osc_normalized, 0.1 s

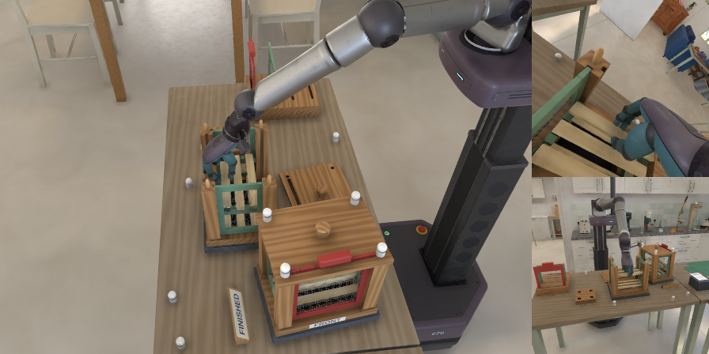R 747 101 979, -18 1 -98, 98 -3 -18, 16, tips 16 32 124, 25 63 125, 7 63 125, -10 43 56, -22 42 51. Base. Camera 738 1017 1915, -8 -69 -72, -99 11 0

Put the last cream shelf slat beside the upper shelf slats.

[0.000, 0.002, -0.016, 0.000, 0.000, 0.000, 0.98, 0.000, 0.000, 0.000, 0.000, 0.000, 0.000, 0.000, 0.000, 0.000, 0.000, 0.000, 0.000, 0.000, 0.000, 0.000, 0.000, 0.000, 0.000]
